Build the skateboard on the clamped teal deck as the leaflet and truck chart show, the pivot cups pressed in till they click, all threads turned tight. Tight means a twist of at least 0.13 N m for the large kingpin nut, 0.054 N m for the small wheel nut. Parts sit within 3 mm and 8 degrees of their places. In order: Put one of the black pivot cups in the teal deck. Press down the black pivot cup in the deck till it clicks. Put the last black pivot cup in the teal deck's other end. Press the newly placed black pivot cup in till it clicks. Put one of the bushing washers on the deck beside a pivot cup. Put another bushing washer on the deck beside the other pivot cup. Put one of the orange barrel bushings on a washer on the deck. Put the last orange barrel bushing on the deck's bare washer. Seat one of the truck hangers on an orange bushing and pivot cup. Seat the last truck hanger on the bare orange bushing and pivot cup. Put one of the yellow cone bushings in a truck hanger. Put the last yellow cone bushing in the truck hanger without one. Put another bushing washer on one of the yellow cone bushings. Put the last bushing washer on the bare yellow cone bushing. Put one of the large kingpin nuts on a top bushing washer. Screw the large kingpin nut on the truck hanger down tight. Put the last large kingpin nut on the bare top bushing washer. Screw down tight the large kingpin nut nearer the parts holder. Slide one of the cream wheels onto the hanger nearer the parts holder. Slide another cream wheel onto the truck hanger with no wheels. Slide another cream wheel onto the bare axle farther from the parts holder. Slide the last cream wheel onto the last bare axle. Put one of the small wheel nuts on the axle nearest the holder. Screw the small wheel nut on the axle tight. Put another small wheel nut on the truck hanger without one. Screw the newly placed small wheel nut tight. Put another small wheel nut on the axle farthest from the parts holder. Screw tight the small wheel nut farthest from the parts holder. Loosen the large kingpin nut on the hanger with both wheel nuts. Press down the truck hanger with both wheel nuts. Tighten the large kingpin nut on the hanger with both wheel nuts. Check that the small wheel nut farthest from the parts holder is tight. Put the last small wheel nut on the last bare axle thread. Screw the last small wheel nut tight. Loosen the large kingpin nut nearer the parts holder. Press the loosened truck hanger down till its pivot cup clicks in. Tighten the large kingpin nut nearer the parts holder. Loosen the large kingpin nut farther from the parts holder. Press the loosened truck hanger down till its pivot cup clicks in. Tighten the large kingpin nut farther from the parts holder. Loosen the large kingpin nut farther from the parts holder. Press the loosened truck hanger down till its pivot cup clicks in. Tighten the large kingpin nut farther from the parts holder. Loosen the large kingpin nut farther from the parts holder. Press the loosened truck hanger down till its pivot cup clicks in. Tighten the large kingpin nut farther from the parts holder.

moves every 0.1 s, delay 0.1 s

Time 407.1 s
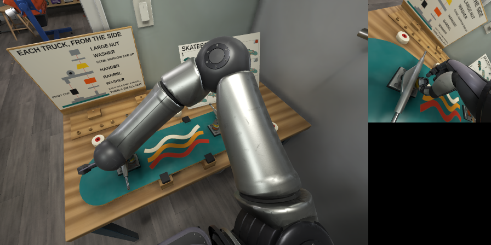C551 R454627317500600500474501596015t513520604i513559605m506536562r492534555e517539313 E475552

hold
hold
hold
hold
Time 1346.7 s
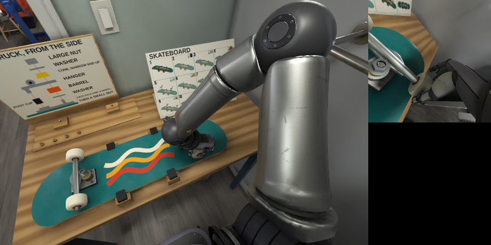C551 R517630324500600499594500535051t513495604i513580605m505537562r492534555e537526307 E475552

R492499496t500505500
hold
Rt500499500
hold
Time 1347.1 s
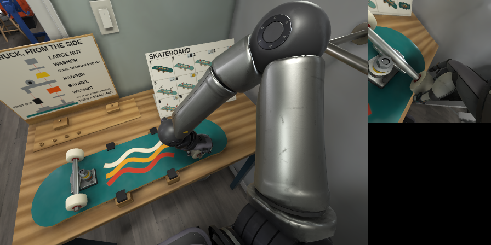C551 R515630323500600499594500535046t513500604i513580605m505537562r492534555e535526307 E475552

hold
hold
R502500500
R505500502
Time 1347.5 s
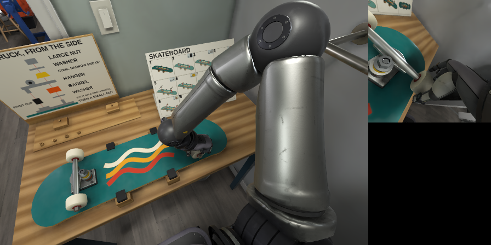C551 R515630323500600499594500535048t512498604i513580605m505537562r492534555e535526307 E475552

R507500502
R506499502
R504499501
R501499500
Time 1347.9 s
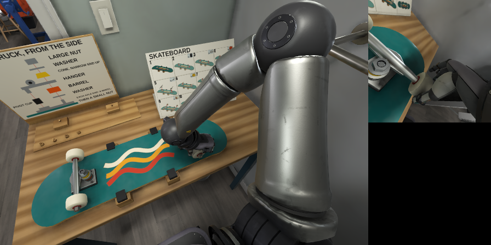C551 R517630324500600499594500535051t512495604i513580605m505537562r492534555e536526307 E475552

R496499498t500504501
R492500496
R492500496t500505501
R494500497
